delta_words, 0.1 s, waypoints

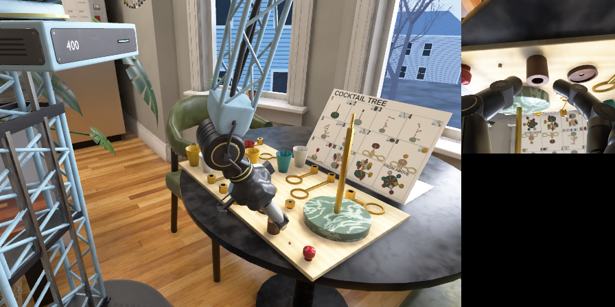R 102 447 617, 45 84 31, -47 -8 88, 42, tips 0 -34 176, 30 124 158, 0 31 178, -30 124 158. Base. Camera 513, 0 41 91, 100 1 0

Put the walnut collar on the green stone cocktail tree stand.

R right 3 down 19 away 2 tipaway 0 open 1t500500500i500502499m500500500r500502499 B500500500
